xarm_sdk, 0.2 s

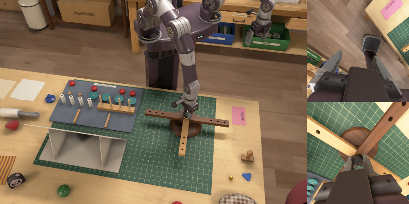R 440 -144 103, -1 0 -100, 98 20 -1, 31. L 285 345 313, 0 0 -100, 0 -100 0, 94. Base. Camera 1168 -665 1311, -57 25 -78, 42 91 -1
right.set_servo_cartesian([440.0, -143.8, 102.6, -179.6, -0.1, 101.7])
right.set_gripper_position(280)
left.set_servo_cartesian([285.2, 345.2, 312.9, 180.0, 0.1, 0.0])
left.set_gripper_position(850)
base.move(0.0, 0.0, 0.0)

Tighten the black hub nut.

right.set_servo_cartesian([440.8, -143.8, 101.8, -179.4, 0.5, 73.4])
right.set_gripper_position(0)
left.set_servo_cartesian([285.4, 345.2, 312.9, 180.0, 0.1, 0.0])
base.move(0.2, 0.1, 0.0)
